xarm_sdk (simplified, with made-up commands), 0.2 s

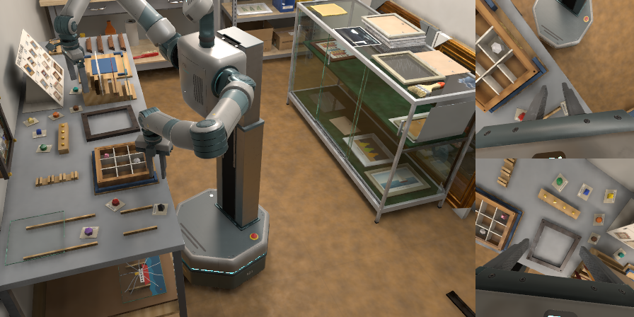R 482 -361 254, 0 0 -100, 0 -100 0, 128. L 425 182 83, 0 0 -100, -66 75 0, 38. Base. Camera 976 1361 1190, -49 -61 -63, -79 61 2
right.set_servo_cartesian([481.9, -361.5, 254.2, -179.9, 0.1, 0.1])
right.set_gripper_position(850)
left.set_servo_cartesian([425.2, 182.1, 83.2, -179.9, -0.3, -138.9])
left.set_gripper_position(251)
base.move(0.0, 0.0, 0.0)

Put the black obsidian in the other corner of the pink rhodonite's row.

right.set_servo_cartesian([481.8, -361.2, 254.3, -179.9, 0.1, 0.1])
left.set_servo_cartesian([438.0, 206.8, 82.5, -179.9, -0.3, -113.9])
base.move(0.0, 0.1, 0.0)
